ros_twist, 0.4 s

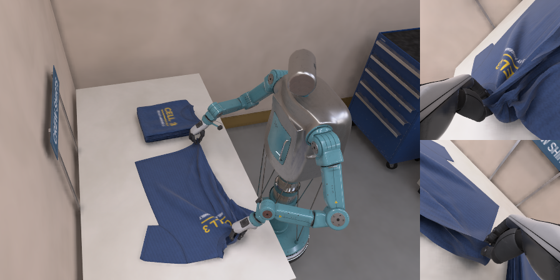R 475 -263 877, 0 0 -100, 100 2 0, 0, tips 15 38 124, 21 53 126, 3 52 124. L 424 327 825, 1 0 -100, -100 -1 -1, 0, tips 5 -46 121, 21 -47 125, 6 -66 131. Base. Camera 824 1092 2258, -21 -68 -70, -96 26 4

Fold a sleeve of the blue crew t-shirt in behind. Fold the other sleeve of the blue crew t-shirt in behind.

right_twist: {linear: {x: -0.032, y: 0.002, z: -0.005}, angular: {x: 0.00, y: 0.00, z: 0.00}}
right_gripper: {position: 0.000}
right_thumb: {thumb_x: 0.000, thumb_y: 0.000, thumb_z: 0.000}
right_index: {index_x: 0.000, index_y: 0.000, index_z: 0.000}
right_middle: {middle_x: 0.000, middle_y: 0.000, middle_z: 0.000}
left_twist: {linear: {x: -0.041, y: -0.001, z: 0.000}, angular: {x: 0.00, y: 0.00, z: 0.00}}
left_gripper: {position: 0.000}
left_thumb: {thumb_x: 0.000, thumb_y: 0.000, thumb_z: 0.000}
left_index: {index_x: 0.000, index_y: 0.000, index_z: 0.000}
left_middle: {middle_x: 0.000, middle_y: 0.000, middle_z: 0.000}
cmd_vel: {linear: {x: 0.000, y: 0.000}, angular: {z: 0.000}}
